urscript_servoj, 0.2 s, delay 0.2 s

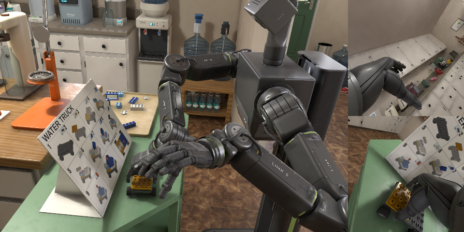R joints 93 -16 -111 80 60 -80 104, 466 174 47, 0 -8 -100, 100 -3 0, 49, tips 12 -3 104, 12 81 105, 5 37 62, -8 34 55, -18 33 50. L joints -34 62 55 139 1 -68 63, 420 519 337, 66 56 -50, -38 -32 -87, 81, tips 13 10 103, 18 -89 104, 3 -90 105, -11 -90 102, -24 -88 86. Torso joints 718. Base. Camera 410 932 690, -5 -88 -47, -100 3 4
servoj([1.6270, -0.2779, -1.9297, 1.3978, 1.0474, -1.4039, 1.8178]) # right
rq_move(99) # right
set_thumb([0.012, -0.003, 0.104]) # right
set_index([0.012, 0.081, 0.105]) # right
set_middle([0.005, 0.037, 0.062]) # right
set_ring([-0.008, 0.034, 0.055]) # right
set_little([-0.018, 0.033, 0.050]) # right
servoj([-0.6017, 1.0898, 0.9595, 2.4257, 0.0139, -1.1830, 1.0980]) # left
rq_move(0) # left
set_thumb([0.013, 0.010, 0.103]) # left
set_index([0.018, -0.089, 0.104]) # left
set_middle([0.003, -0.090, 0.105]) # left
set_ring([-0.011, -0.090, 0.102]) # left
set_little([-0.024, -0.088, 0.086]) # left
set_torso([0.718])
set_base([0.000, 0.000, 0.0000])

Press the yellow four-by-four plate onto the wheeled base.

servoj([1.6161, -0.2134, -1.8657, 1.4733, 0.9956, -1.4121, 1.8611]) # right
set_thumb([0.012, -0.004, 0.104]) # right
servoj([-0.6011, 1.0908, 0.9622, 2.4248, 0.0176, -1.1833, 1.0961]) # left
set_middle([0.003, -0.089, 0.105]) # left
set_torso([0.717])
set_base([0.000, 0.000, 0.0002])
